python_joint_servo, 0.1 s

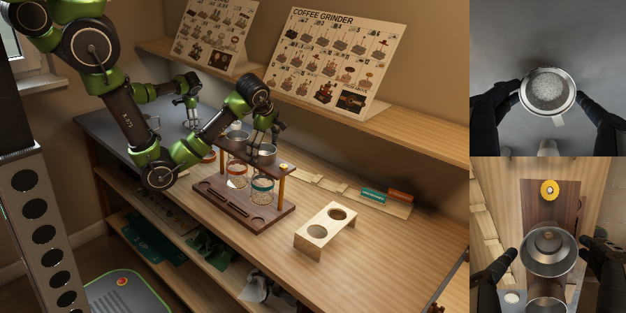R joints 24 11 120 19 -96 157, 509 -374 1033, -1 -1 -100, -99 -12 1, 96, tips 0 -57 146, 12 57 147, -12 56 147. L joints -3 32 57 -38 -74 -107, 684 256 849, 0 0 -100, 43 90 0, 82, tips 0 50 146, 12 -49 147, -12 -49 147. Torso joints 677. Base. Camera -247 -1043 1623, 58 62 -52, 73 -68 0
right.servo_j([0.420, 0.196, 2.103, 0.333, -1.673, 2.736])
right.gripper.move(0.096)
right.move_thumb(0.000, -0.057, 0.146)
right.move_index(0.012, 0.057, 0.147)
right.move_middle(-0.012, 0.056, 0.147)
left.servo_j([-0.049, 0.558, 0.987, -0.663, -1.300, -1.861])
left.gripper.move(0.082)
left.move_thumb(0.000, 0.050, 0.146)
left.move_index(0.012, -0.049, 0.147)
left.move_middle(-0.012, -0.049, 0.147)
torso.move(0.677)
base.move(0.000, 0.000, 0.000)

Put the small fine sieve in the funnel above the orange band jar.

right.gripper.move(0.101)
right.move_thumb(0.000, -0.060, 0.145)
right.move_index(0.012, 0.059, 0.147)
right.move_middle(-0.012, 0.058, 0.147)
left.servo_j([-0.049, 0.557, 0.988, -0.664, -1.300, -1.861])
left.gripper.move(0.067)
left.move_thumb(0.000, 0.044, 0.146)
left.move_index(0.012, -0.043, 0.147)
left.move_middle(-0.012, -0.043, 0.147)
